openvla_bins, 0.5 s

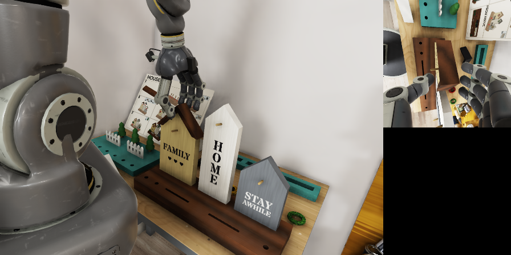R -34 -62 704, 7 84 54, 63 -45 63, 54, tips 0 -39 175, 30 38 178, 0 38 178, -30 38 178. Base. Camera 492, 8 -92 -38

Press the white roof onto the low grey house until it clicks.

119 99 120 127 127 127 91 128 128 128 128 128 128 128 128 128 128 128 128 128 128 128
